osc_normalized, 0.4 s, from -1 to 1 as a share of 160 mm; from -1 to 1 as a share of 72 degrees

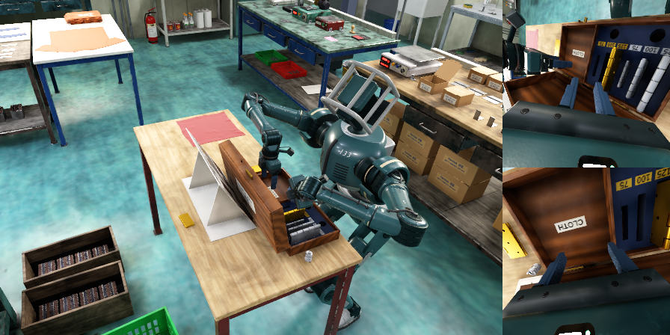R 352 -109 110, 0 0 -100, 2 100 0, 77. L 360 89 186, -15 -69 -71, 1 71 -70, 30. Base. Camera 965 970 1066, -36 -73 -58, -90 43 2

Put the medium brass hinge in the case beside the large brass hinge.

[-0.056, -0.672, -0.077, 0.001, 0.002, -0.007, -0.41, 0.026, -0.684, 0.041, -0.006, -0.046, 0.040, 0.46, 0.000, 0.000, 0.000]
